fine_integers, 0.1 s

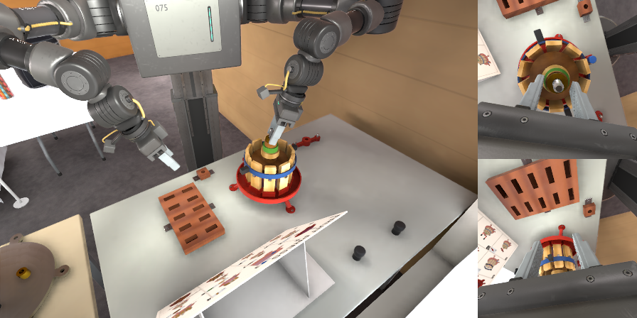R 458 -112 223, -11 41 -91, -97 -26 0, 50. L 434 192 225, -8 -30 -95, -97 26 0, 44. Base. Camera 1011 -44 669, -74 16 -65, 24 97 -3
45824,-11239,22319,-22508,17250,4978,5016,43394,19203,22514,17532,-22753,2798,4362,0,0,0

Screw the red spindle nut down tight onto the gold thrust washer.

45837,-11245,22315,-22509,17253,4977,5016,43370,19404,24933,17550,-22760,2835,5962,13,0,0
